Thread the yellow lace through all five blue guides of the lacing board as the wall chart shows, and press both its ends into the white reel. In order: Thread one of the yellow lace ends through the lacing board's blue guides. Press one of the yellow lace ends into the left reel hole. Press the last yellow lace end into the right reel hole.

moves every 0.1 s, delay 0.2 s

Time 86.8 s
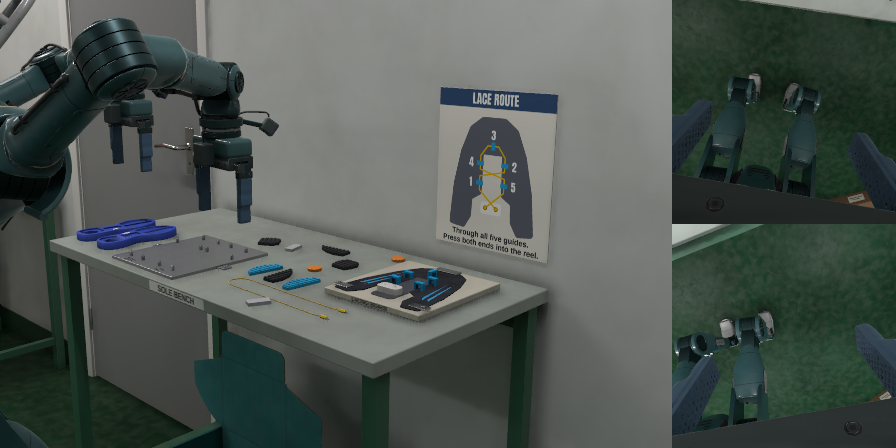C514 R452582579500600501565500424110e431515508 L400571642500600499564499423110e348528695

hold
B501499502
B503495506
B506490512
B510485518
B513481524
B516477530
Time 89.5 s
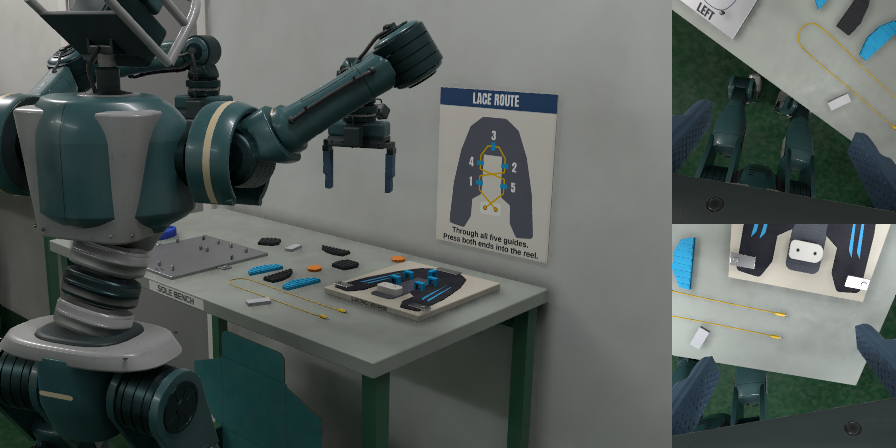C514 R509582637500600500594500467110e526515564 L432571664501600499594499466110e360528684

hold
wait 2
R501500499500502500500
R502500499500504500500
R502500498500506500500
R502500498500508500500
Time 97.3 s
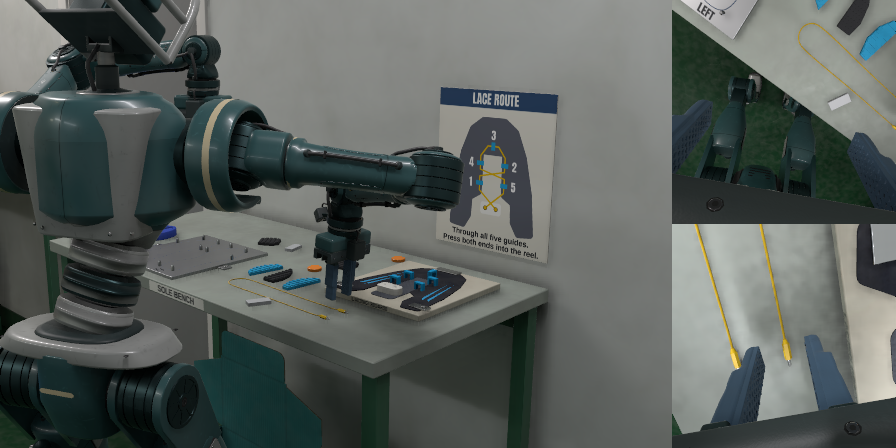C514 R500633630492599507569501573029e537563560 L432571664501600499594499466110e360527684

R500501500500500500489
R499510500500502500500
R499519500500503500494
R499518500500502500500
R499511501
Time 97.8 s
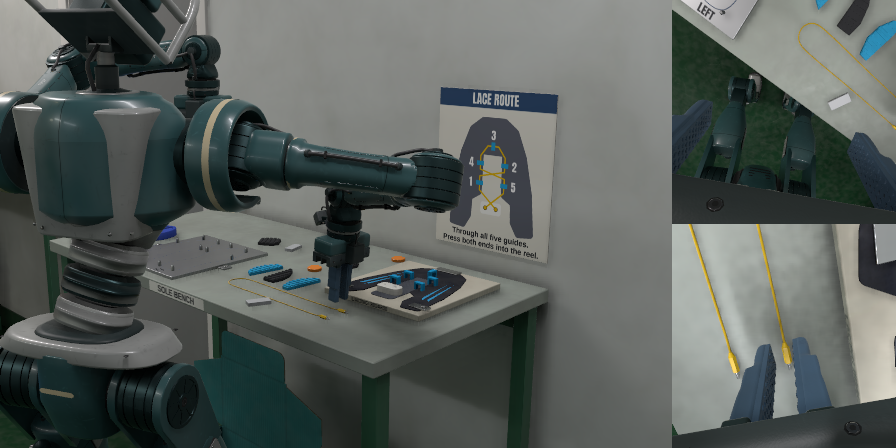C514 R499636630492599507570500571012e537564561 L432571664501600499594499466110e360527684

R500505500
R500502500500500500488
hold
hold
hold
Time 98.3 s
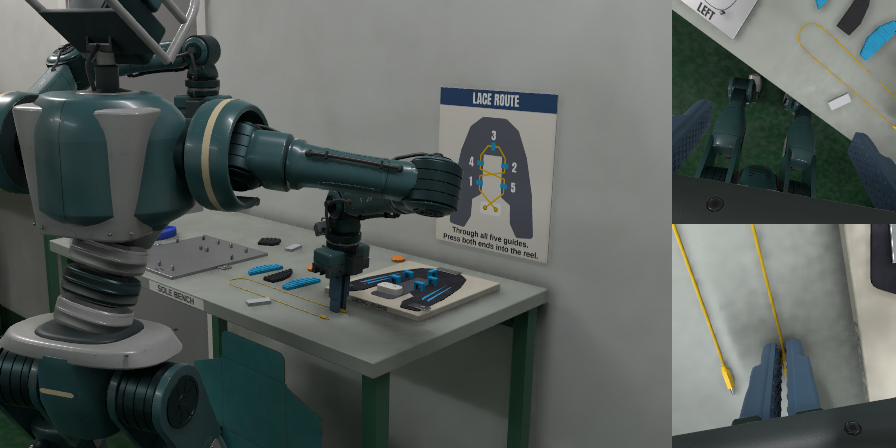C514 R499640630493599507571500570006e537565562 L432571664501600499594499466110e360527684

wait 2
R502489498
R506477496501498501500
R516471488502484503500
R525470481504469506500
R530470490504462509500
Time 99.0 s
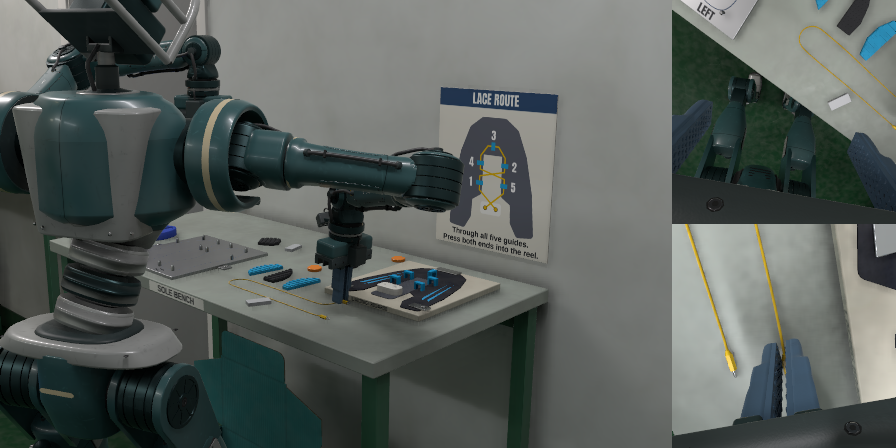C514 R501634629491599508568500573005e537563560 L432572664501600499594499466110e360527684

R532473505503460509500
R528481524502458509500
R520491541501457510500
R515501550499457509500e508528571
R514509551498457508500
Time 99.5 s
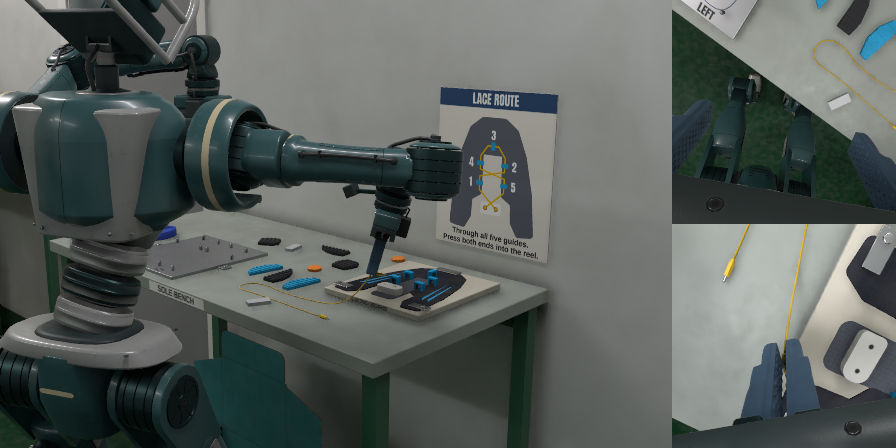C514 R517621631473596500502501600005e536558554 L432571664501600499594499466110e360527684

R512512544497457508500
R509512534496457507500
R505507521497469504500
hold
R501501501500497499500
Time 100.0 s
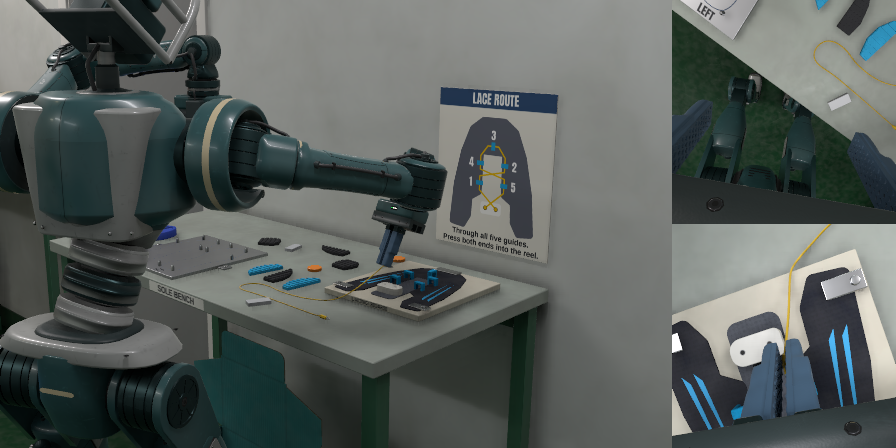C514 R523625654468590470431499572005e535570593 L432572664501600499594499466110e360527684

hold
hold
hold
hold
hold
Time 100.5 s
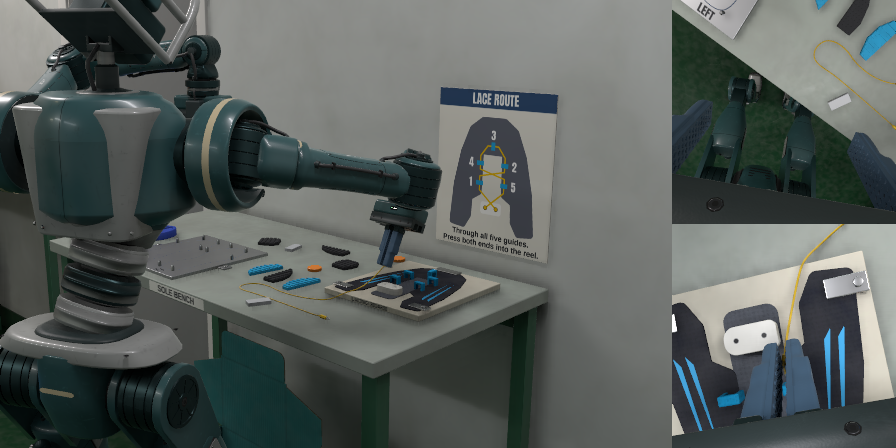C514 R523625655470590468427500568005e533571598 L432572664501600499594499466110e360527684

hold
R500509499
R501517499
R501517499
R501512500
R502508502501500499500
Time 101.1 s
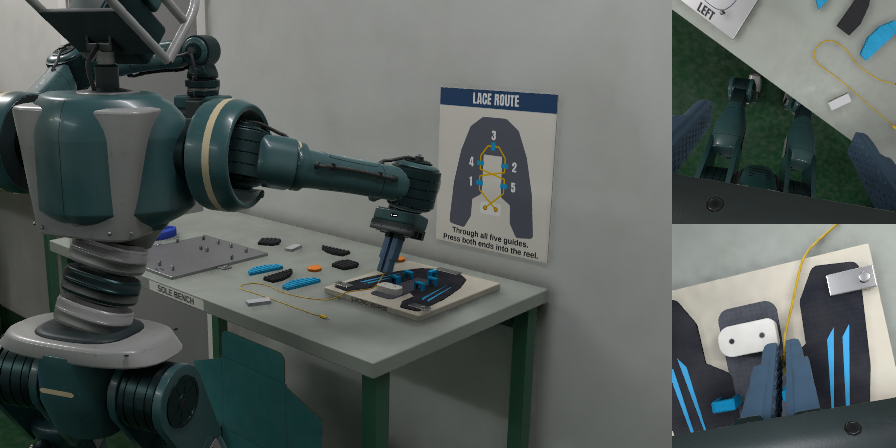C514 R523630655470590468427500568005e533572598 L432571664501600499594499466110e360527684

R504506505502500498500
R505506505506500494500
R505506505510500490500
R505506504515500486500
R504506504518500484500
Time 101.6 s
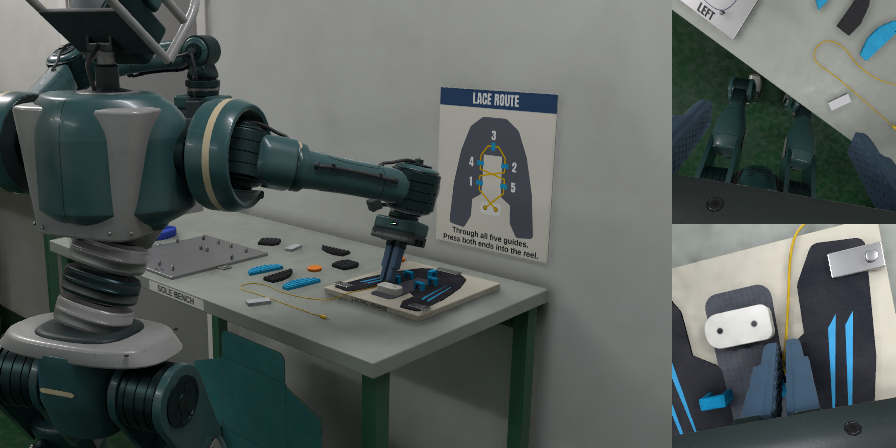C514 R525634656476593474427500568005e533573597 L432572664501600499594499466110e360527684

R503504504516500486500
R503502504512500489500
hold
R501501501502500498510
R501501500500500500507
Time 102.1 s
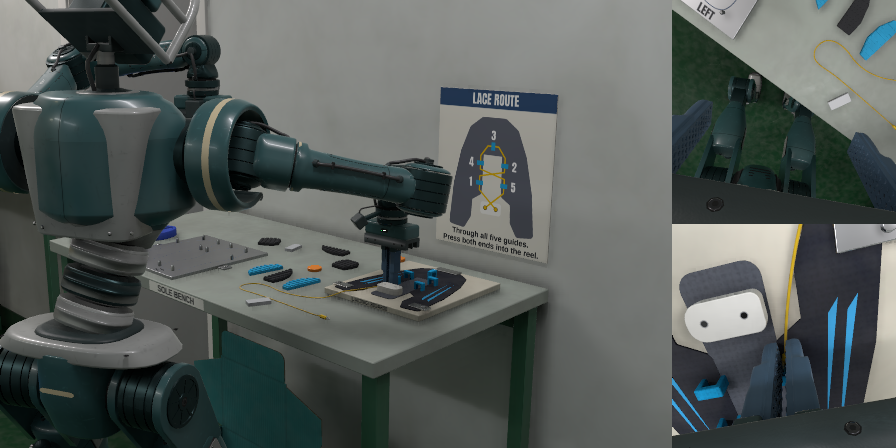C514 R527636659499600500427500568005e536571585 L432571664501600499594499466110e360527684

hold
hold
R499501500500500500503
R499499500
R500498499500500500513
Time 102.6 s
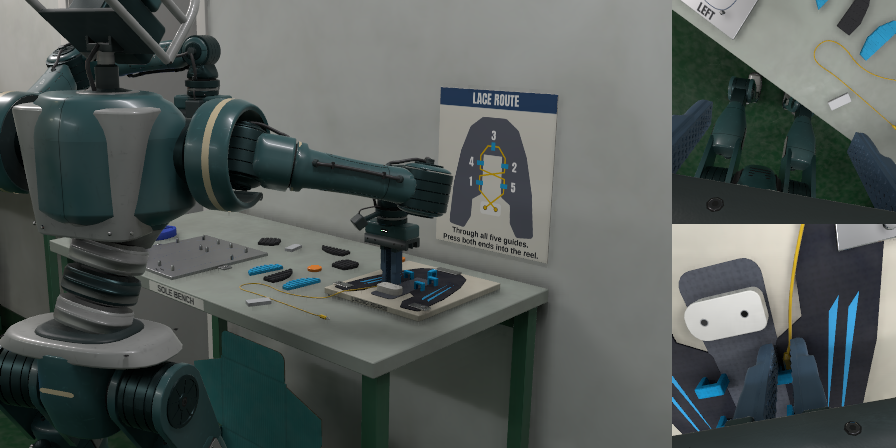C514 R527636659500600500427500568013e536571585 L432571664501600499594499466110e360527684

R500498500
hold
R500499500
R501500501
R506500505
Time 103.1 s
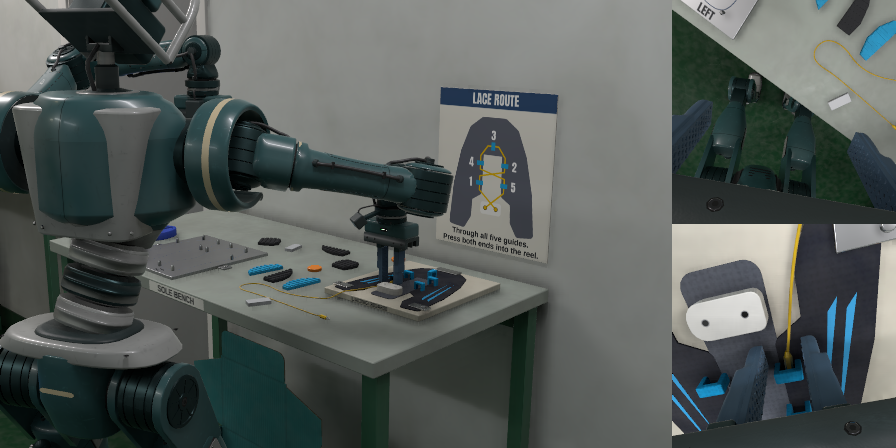C514 R527635659500600500427500568028e536571584 L432571664501600499594499466110e360527684

R510501511
R512501513
R512501513
R507500508
hold
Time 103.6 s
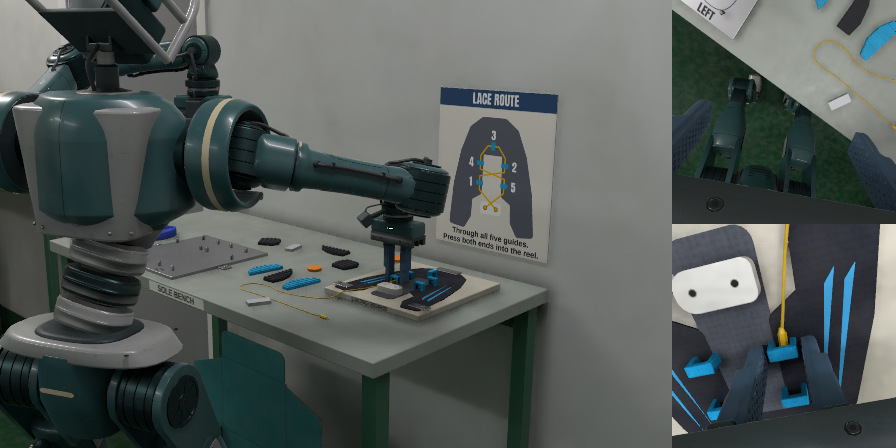C514 R531636663499600500427500568028e536572588 L432571664501600499594499466110e360527684

hold
R500502500500500500493
R501503500500500500484
R500503500
hold
hold
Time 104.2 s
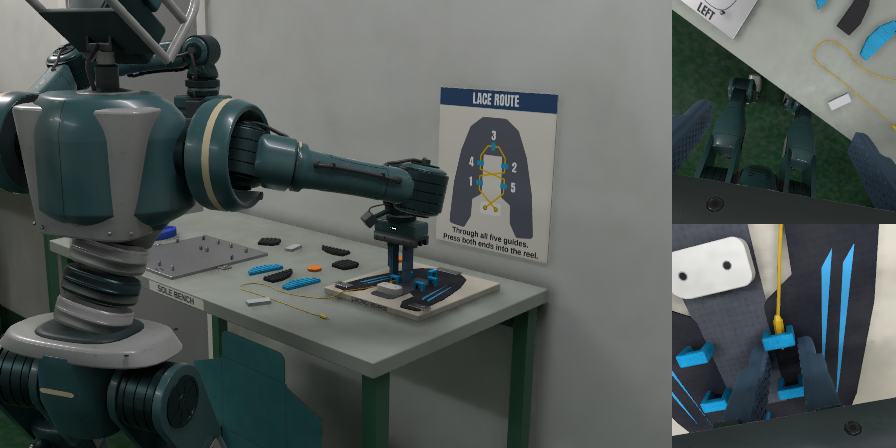C514 R532636664499600500427500568019e535572590 L432571664501600499594499466110e360527684

R500501500500500500488
hold
hold
hold
R501500500500500499500
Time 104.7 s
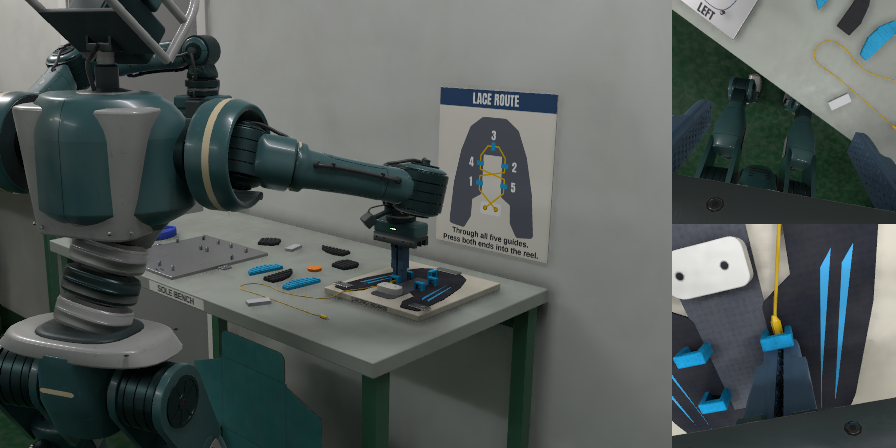C514 R532637665500600501427499568002e535572590 L432571664501600499594499466110e360527684

R503499502504500496500
R506497505509500491500
R506496506514500486500
R505495505518500483500
R504494504519500483500
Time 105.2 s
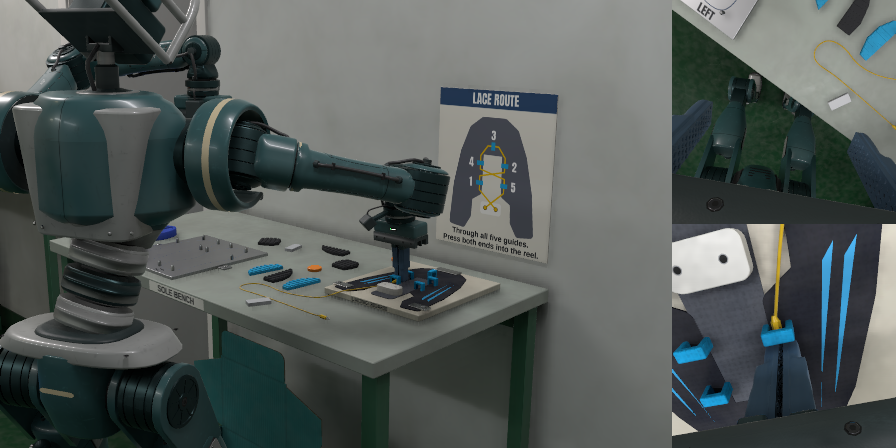C514 R533636666506600507427500568002e536572587 L432572664501600499594499466110e360527684

R504493504516500485500
R504492505507500493500
R509492507498501502500
R515497502491506509500
R519500497489511513500
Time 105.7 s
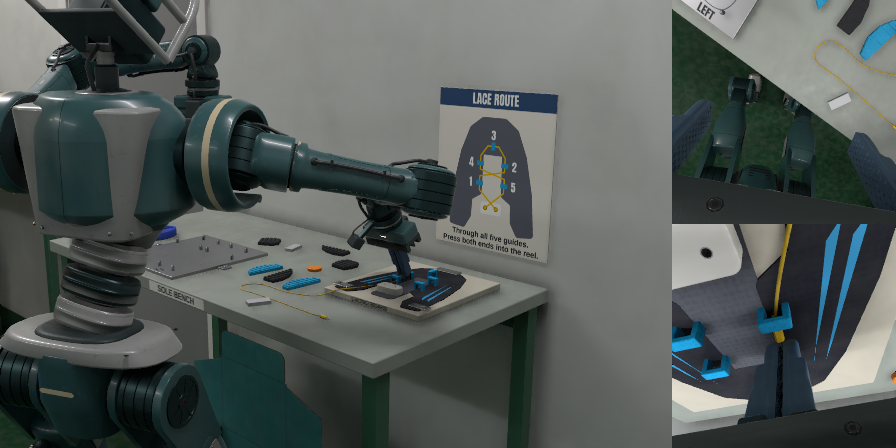C514 R536632668531589533427500569002e537571578 L432571664501600499594499466110e360527684

R521501493488513514500e499495516
R521502493488513514500e498497518
R514508496489508514500
R504514498490503514500
R500511500494501509500
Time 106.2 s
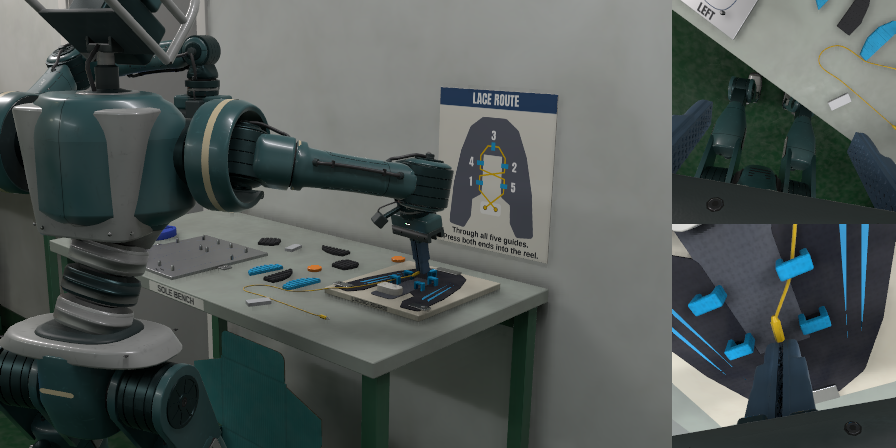C514 R546632667513599510441500581002e536570586 L432572664501600499594499466110e360527684

R499505500498500503511
hold
hold
R500501500
R498500499500500501500
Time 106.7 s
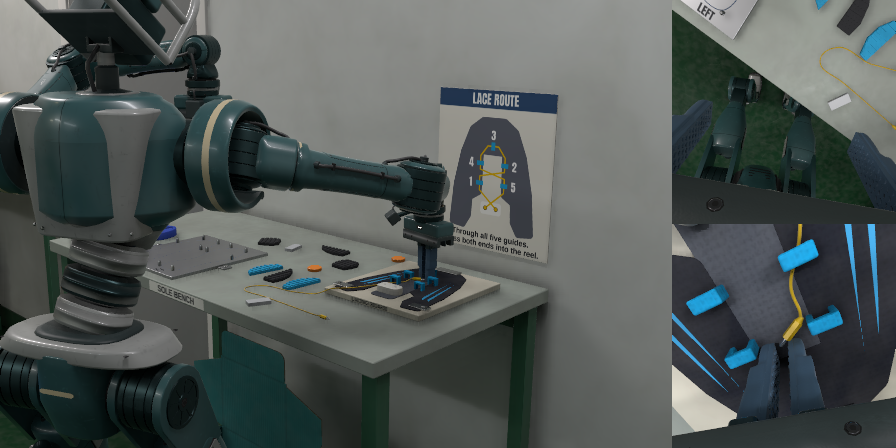C514 R547636666500600500443500582013e535572593 L432571664501600499594499466110e360527684

R487498491497500505500
R477496484494500508500
R483497488496500506500
R494499496
hold
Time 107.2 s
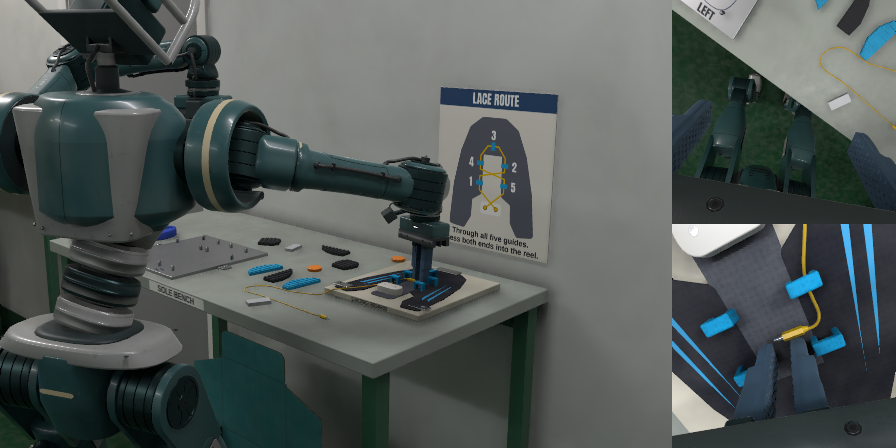C514 R541636662493600496443500582013e535572591 L432571664501600499594499466110e360527684

hold
hold
R500493500501500498500
R500487500502503496507
R499489499502519496500
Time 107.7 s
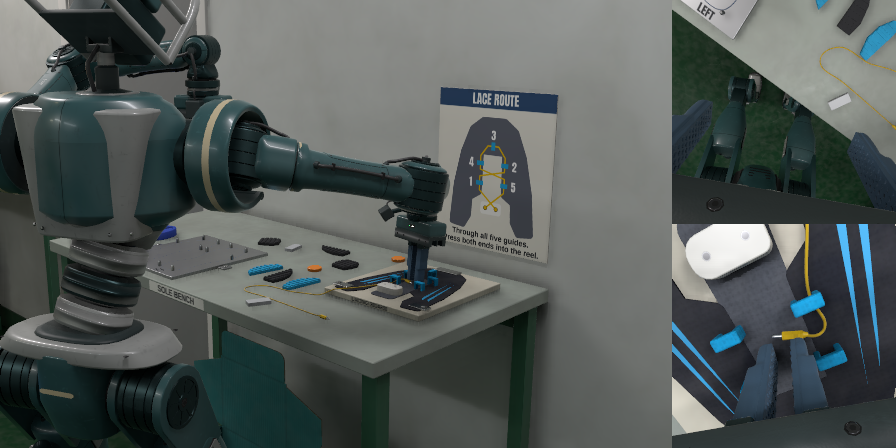C514 R540635661491599495443500582013e535572590 L432571664501600499594499466110e360527684

R498496498501536497500
R498500498501545498500
R497500498501546498500
R497500498500546498500
R497501498499546499500
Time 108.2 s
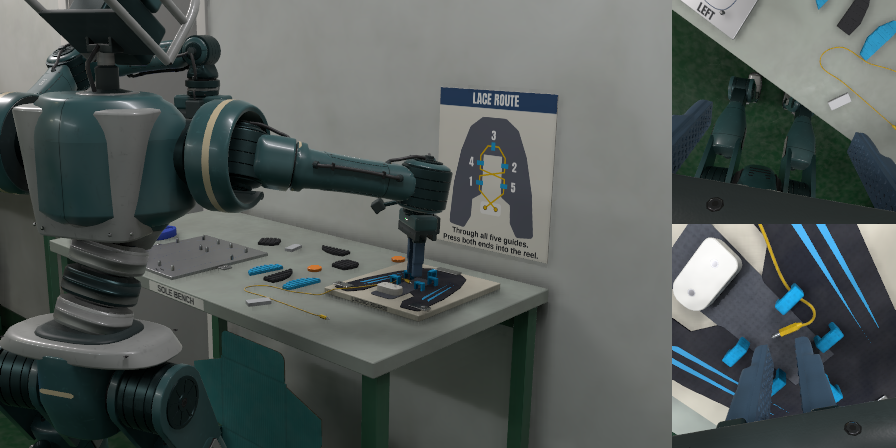C514 R539631661496600500485500599020e536570586 L432571664501600499594499466110e360527684

R498500498499546499500
R498500497499546498500
R498500497499546498500
R497500498499543499500
R498500499500527500500
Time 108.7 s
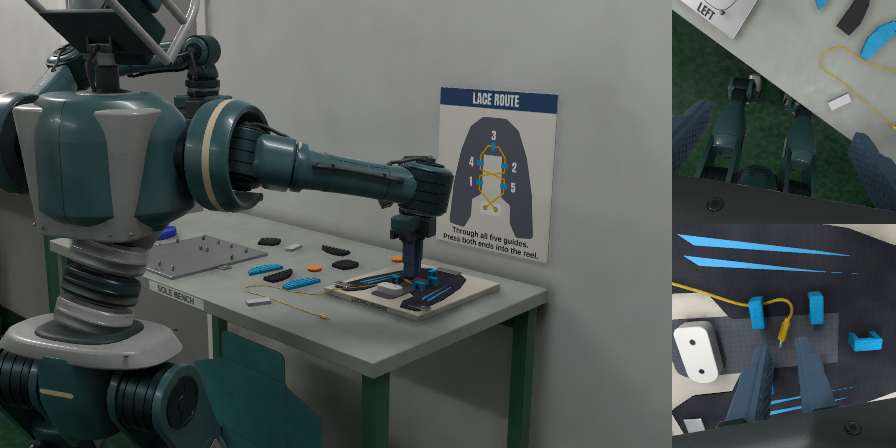C514 R538631660499600501565500576020e536571584 L432571664501600499594499466110e360527684

R499500500500510500500
hold
hold
R501508501500499500493e500498502
R502514502
